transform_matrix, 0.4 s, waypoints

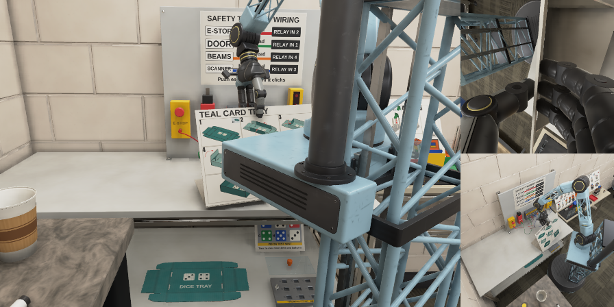R 473 -113 272, -48 15 -86, 82 -28 -51, 0, tips 0 -12 175, 30 10 177, 0 9 178, -30 8 178. Camera -358 591 474, 77 -56 -30, -58 -81 1
matrix: 0.316 0.817 -0.482 0.473 0.949 -0.277 0.152 -0.113 -0.009 -0.505 -0.863 0.272; gripper: 0.000; thumb: 0.000 -0.012 0.175; index: 0.030 0.010 0.177; middle: 0.000 0.009 0.178; ring: -0.030 0.008 0.178

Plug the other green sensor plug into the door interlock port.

matrix: 0.207 0.844 -0.496 0.541 0.978 -0.179 0.102 -0.055 -0.003 -0.506 -0.862 0.261; thumb: 0.000 0.011 0.164; index: 0.030 -0.001 0.173; middle: 0.000 -0.004 0.173; ring: -0.030 -0.004 0.173
